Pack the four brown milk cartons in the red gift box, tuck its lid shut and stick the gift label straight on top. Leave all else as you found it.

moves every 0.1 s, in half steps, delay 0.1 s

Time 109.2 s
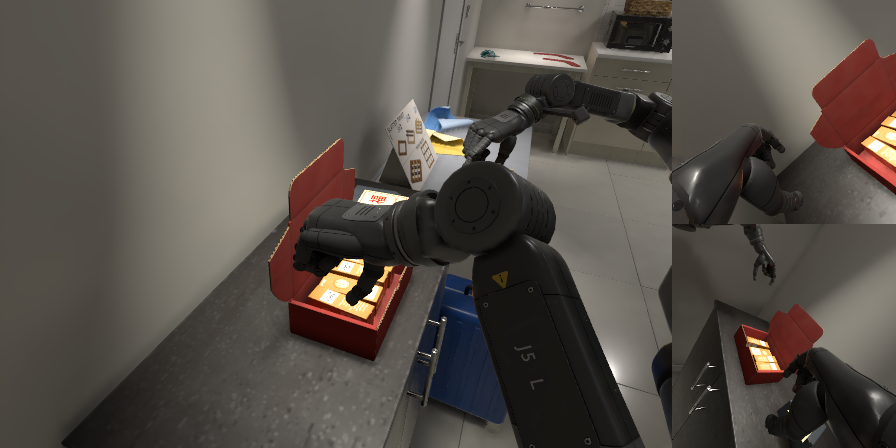C533 R572599447469594485416465458039t515510624i515584625m506544574r490540566l479539560e680580481 L495582345471594520577535447041t515492625i515415626m506456574r490460566l478461560e545585257

hold
hold
hold
hold
hold
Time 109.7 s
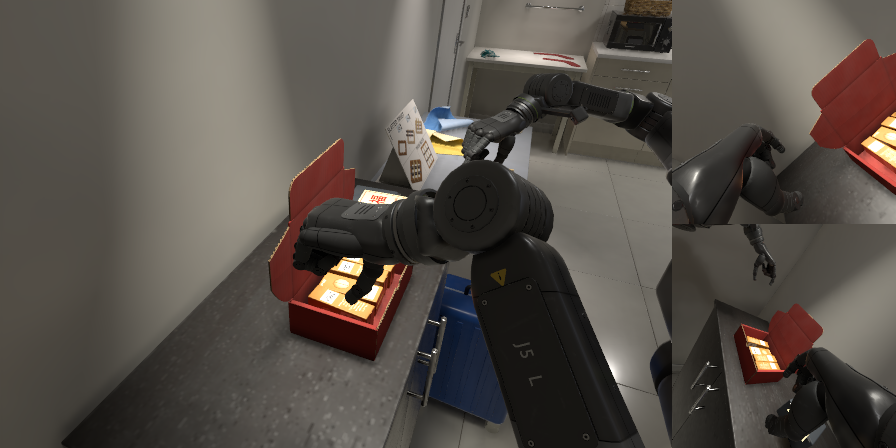C533 R572599447469594485416465458039t515510624i515584625m506544574r490540566l479539560e679580481 L495582345471594520577535447041t515492625i515415626m506456574r490460566l478461560e545585256

hold
R474502508494512504500t500502500i500498500 L500492526t500495500i500503500
R447506515490524507500 L501484554502502502500t500490500i500509500
R416512527485538511500i500499500 L499474586t500488500i500511500
R398514538481546513500 L496468602502502504500t500490500i500511500
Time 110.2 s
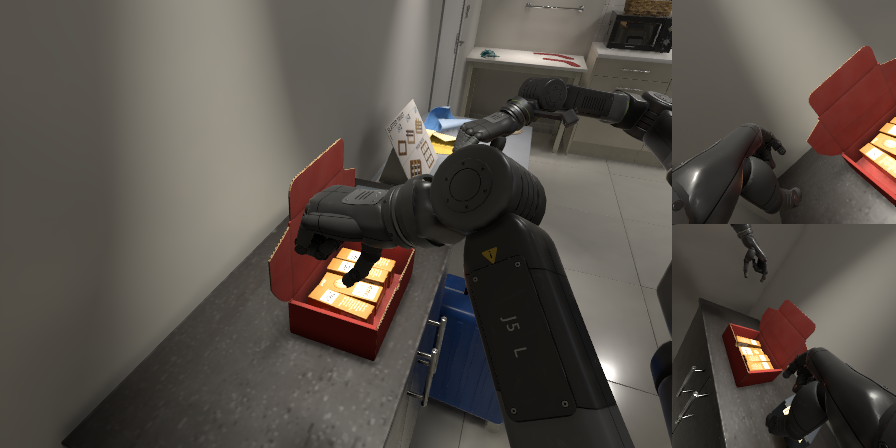C533 R565599449465592484413462468037t515511624i515582625m506544574r490540566l479539560e677580482 L495580351471594520577535446031t515485625i515421626m506456574r490460566l478461560e543584261

R389514545479550517500 L497460614502504504500t500491500i500506500
R389512545479552517500 L497458614502504504500t500497500i500506500
R390508543479552517500 L497456612504504504500t500496500e478462604
R388504539479552519500 L497458610504502506500t500493498i500509498m500500499r500500499l501500499
R386502535479552519500 L497464612504502506500t500498500i500502500m500500501l501500500
